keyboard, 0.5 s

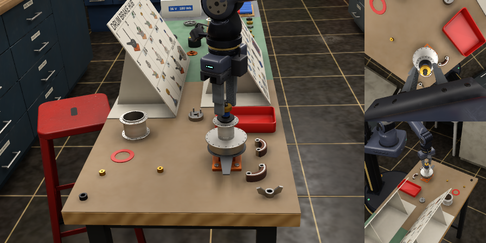R 60 432 847, -1 100 0, 57 0 82, 39. Camera 573, -3 48 88, 100 7 0

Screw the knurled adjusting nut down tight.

> r1 i1 q60
